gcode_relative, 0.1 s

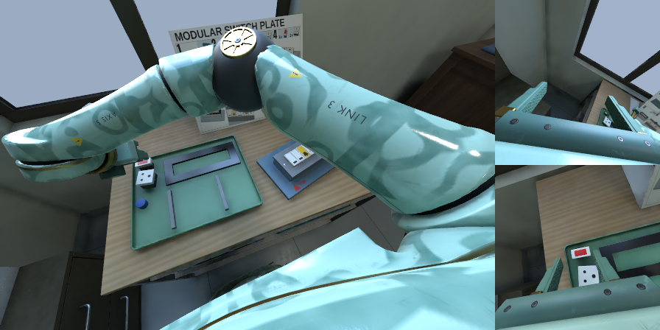R 562 163 826, 55 -3 -84, -7 -100 -1, 57. L 386 428 1150, 81 18 -56, 27 -96 9, 110. Base. Head -23 57. Camera 209 -27 1189, 50 -21 -84, -39 -92 0

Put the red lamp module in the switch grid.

T1 G91 G1 X5.7 Y-1.5 Z-9.6
